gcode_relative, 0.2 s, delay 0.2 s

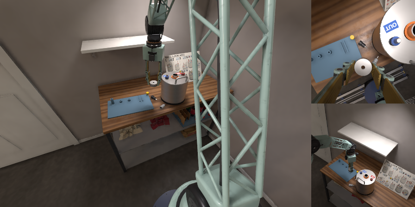R 734 -111 227, 1 2 -100, -59 -81 -2, 56. Camera 57 176 658, 69 -31 -66, -41 -91 0

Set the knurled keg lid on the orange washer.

G91 G1 X-1.0 Y-40.7 Z24.0 A-0.1 B-0.2 C-1.3 S46.0
